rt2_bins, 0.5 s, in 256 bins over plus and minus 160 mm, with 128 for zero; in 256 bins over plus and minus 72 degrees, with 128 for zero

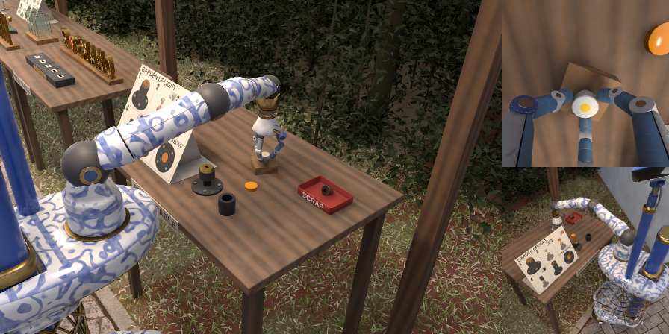R 681 55 55, -1 0 -100, -81 59 1, 36, tips 0 -27 146, 22 13 147, -22 13 147. Base. Camera -229 -918 838, 56 64 -53, 76 -64 3

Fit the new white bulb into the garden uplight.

0 128 128 127 128 128 128 230 128 140 123 112 119 119 144 119 119 128 128 128
